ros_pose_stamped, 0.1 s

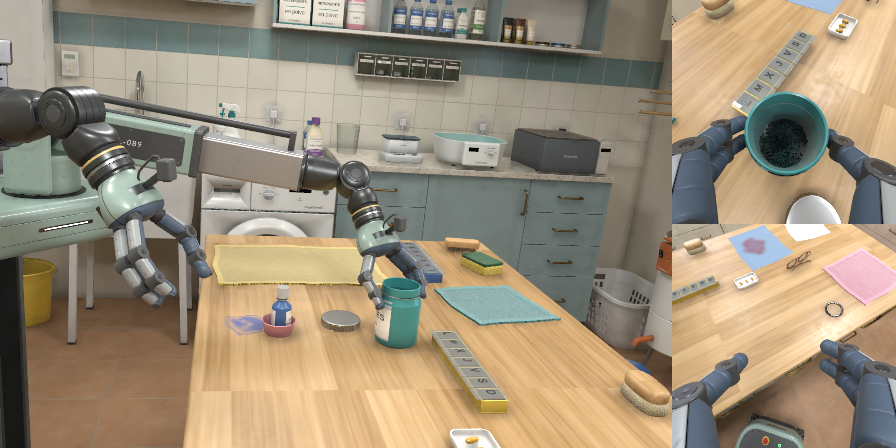R 622 6 232, 62 19 -77, 30 -96 0, 79, tips 0 -49 145, 12 47 146, -12 48 147. L 660 496 86, 62 -17 -77, -27 -96 0, 80, tips 0 51 145, 12 -46 147, -12 -47 147. Camera 1208 -517 522, -55 79 -26, 81 59 8
right_pose: {position: {x: 0.6221, y: 0.0057, z: 0.2320}, orientation: {x: -0.929, y: -0.141, z: -0.339, w: 0.049}}
right_gripper: {position: 0.0791}
right_thumb: {thumb_x: 0.0000, thumb_y: -0.0488, thumb_z: 0.1452}
right_index: {index_x: 0.0115, index_y: 0.0473, index_z: 0.1464}
right_middle: {middle_x: -0.0115, middle_y: 0.0476, middle_z: 0.1465}
left_pose: {position: {x: 0.6604, y: 0.4963, z: 0.0865}, orientation: {x: 0.931, y: -0.129, z: 0.339, w: 0.046}}
left_gripper: {position: 0.0798}
left_thumb: {thumb_x: 0.0000, thumb_y: 0.0506, thumb_z: 0.1454}
left_index: {index_x: 0.0115, index_y: -0.0460, index_z: 0.1467}
left_middle: {middle_x: -0.0115, middle_y: -0.0466, middle_z: 0.1466}

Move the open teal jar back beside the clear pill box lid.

right_pose: {position: {x: 0.6223, y: 0.0057, z: 0.2320}, orientation: {x: -0.929, y: -0.141, z: -0.339, w: 0.050}}
right_gripper: {position: 0.0794}
right_thumb: {thumb_x: 0.0000, thumb_y: -0.0484, thumb_z: 0.1452}
right_index: {index_x: 0.0115, index_y: 0.0470, index_z: 0.1464}
right_middle: {middle_x: -0.0115, middle_y: 0.0472, middle_z: 0.1465}
left_pose: {position: {x: 0.6601, y: 0.4965, z: 0.0865}, orientation: {x: 0.931, y: -0.129, z: 0.339, w: 0.046}}
left_gripper: {position: 0.0999}
left_thumb: {thumb_x: 0.0000, thumb_y: 0.0586, thumb_z: 0.1454}
left_index: {index_x: 0.0115, index_y: -0.0570, index_z: 0.1467}
left_middle: {middle_x: -0.0115, middle_y: -0.0574, middle_z: 0.1467}
